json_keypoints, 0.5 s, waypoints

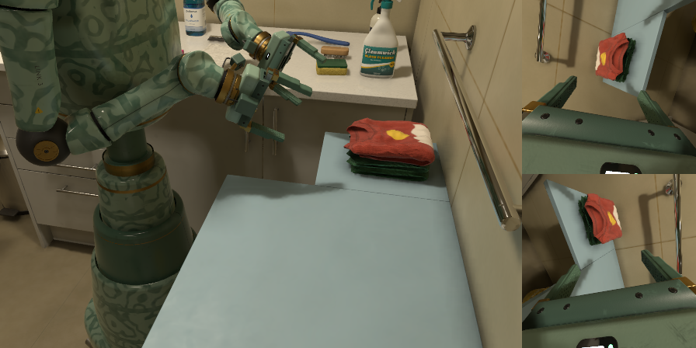R 417 -67 142, 89 19 -41, 42 -3 91, 110. L 428 116 142, 86 -32 -41, -42 1 -91, 110. Base. Camera 525 -867 539, -17 81 -56, 98 21 0
{"right": {"points": [310.4, -90.0, 190.6, 390.0, -64.5, 82.8, 444.8, -68.9, 200.6]}, "left": {"points": [324.8, 153.6, 190.9, 400.1, 116.4, 83.5, 455.1, 114.6, 200.9]}, "base": [0.0, 0.0, 0.000]}

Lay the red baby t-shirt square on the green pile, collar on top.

{"right": {"points": [294.3, -97.0, 209.7, 373.9, -71.6, 101.9, 428.8, -76.2, 219.7]}, "left": {"points": [307.9, 152.0, 209.8, 383.4, 114.6, 102.5, 438.2, 113.1, 220.0]}}
